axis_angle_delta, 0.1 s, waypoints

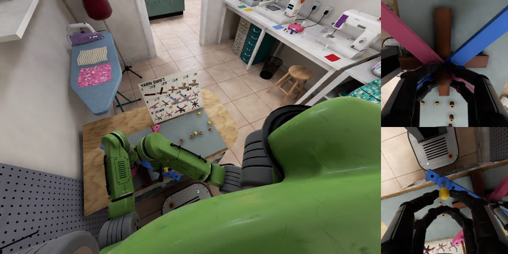R 285 18 182, 0 0 -100, 26 97 0, 15, tips 18 -15 145, 18 15 146, -18 3 145, -18 -6 146. L 409 160 102, 1 0 -100, 100 1 1, 12, tips 19 13 145, 18 -15 145, -18 -16 145, -18 15 145. Base. Camera 91 -28 820, 47 -21 -86, -42 -91 0

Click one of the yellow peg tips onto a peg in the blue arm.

right position: -0.3 -0.3 0.0; rotation: -0.74 -0.67 -0.02 0.4; gripper: 0.0; thumb: 0.0 2.6 -1.3; index: 0.0 -3.5 -2.0; middle: 0.0 -3.1 -2.3; ring: 0.0 3.4 -2.3
left position: -0.2 0.0 -0.8; rotation: -0.32 0.95 0.06 0.6; gripper: 2.0; thumb: 0.0 0.3 0.2; index: 0.0 -0.3 0.1; middle: 0.0 -0.3 0.1; ring: 0.0 0.3 0.1
base: 0.0 0.0 0.0
